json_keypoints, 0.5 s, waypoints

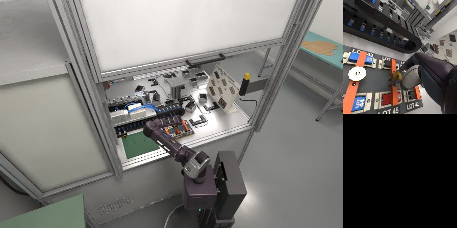R 131 -610 65, 3 0 -100, -19 -98 -1, 11, tips 13 22 104, 13 53 105, 6 38 53, -9 36 47, -18 35 43. Base. Camera 200 480 1252, -2 -72 -69, -100 3 0
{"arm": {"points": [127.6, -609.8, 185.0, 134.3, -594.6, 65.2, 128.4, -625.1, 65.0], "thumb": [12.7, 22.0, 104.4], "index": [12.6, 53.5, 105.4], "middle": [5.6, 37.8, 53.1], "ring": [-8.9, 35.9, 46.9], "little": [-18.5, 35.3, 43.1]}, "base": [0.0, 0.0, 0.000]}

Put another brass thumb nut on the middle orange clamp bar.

{"arm": {"points": [127.0, -609.7, 184.5, 135.2, -587.3, 64.6, 126.5, -632.2, 64.4], "thumb": [12.8, 13.0, 104.5], "index": [12.5, 65.5, 105.6], "middle": [5.6, 36.8, 59.1], "ring": [-8.9, 34.9, 49.9], "little": [-18.4, 34.3, 46.1]}, "base": [0.0, -0.1, 0.000]}
